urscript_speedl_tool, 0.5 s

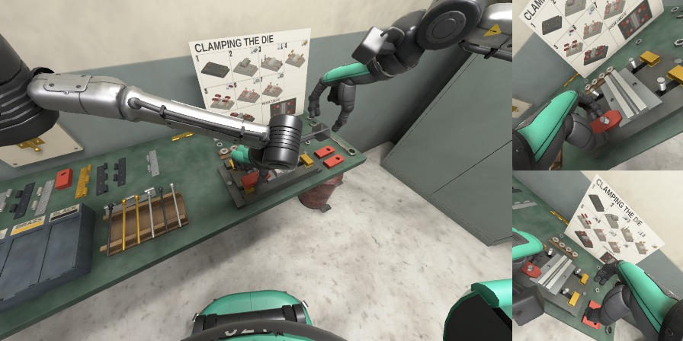R 165 224 351, 0 100 0, -48 0 88, 52, tips 15 13 124, 23 80 125, 7 80 125, -10 40 66, -21 39 59. L 2 356 286, -2 100 -1, 46 0 -89, 30, tips 15 -23 125, 24 -68 126, 6 -68 125, -10 -43 55, -22 -42 51. Base. Camera 427, 1 76 65, 100 -1 0

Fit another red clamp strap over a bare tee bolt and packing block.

speedl(in_tool([0.000, 0.000, 0.000, 0.00, 0.00, 0.00]), a=5) # right
rq_move(116) # right
set_thumb([0.000, 0.000, 0.000]) # right
set_index([0.000, 0.000, 0.000]) # right
set_middle([0.000, 0.000, 0.000]) # right
set_ring([0.000, 0.000, 0.000]) # right
set_little([0.000, 0.000, 0.000]) # right
speedl(in_tool([-0.109, -0.067, -0.047, 0.02, -0.05, 0.33]), a=5) # left
rq_move(111) # left
set_thumb([0.000, 0.020, 0.000]) # left
set_index([0.000, -0.024, 0.000]) # left
set_middle([0.000, -0.025, 0.000]) # left
set_ring([0.000, 0.006, 0.015]) # left
set_little([0.000, 0.006, 0.010]) # left
set_base([0.000, 0.000, 0.000])
